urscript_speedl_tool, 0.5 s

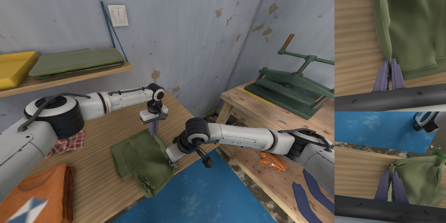R 27 510 215, -22 97 7, -82 -15 -56, 9. L -77 512 371, -11 99 -8, -82 -13 -56, 7. Base. Head -6 43. Camera 1377, 0 68 73, 100 0 0

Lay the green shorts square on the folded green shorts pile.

speedl(in_tool([-0.014, 0.061, -0.086, 0.08, -0.01, -0.05]), a=5) # right
rq_move(245) # right
speedl(in_tool([0.002, 0.068, -0.086, 0.07, -0.02, -0.03]), a=5) # left
rq_move(247) # left
set_base([0.000, 0.000, 0.000])
set_head([0.00, 0.00])
